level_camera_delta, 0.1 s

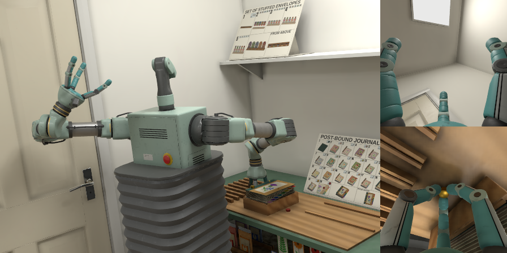R 248 732 2062, 0 100 0, 63 0 -78, 14, tips 0 -14 146, 13 7 146, -14 8 146. L -360 36 1567, 64 -75 16, 76 64 -8, 142, tips 0 82 147, 71 -41 147, -71 -41 147. Base. Camera 756, -2 17 98, 99 11 0

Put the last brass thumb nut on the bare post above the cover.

R500495500500500500486t500509495i489493494m511494494 L500500500 B500500500
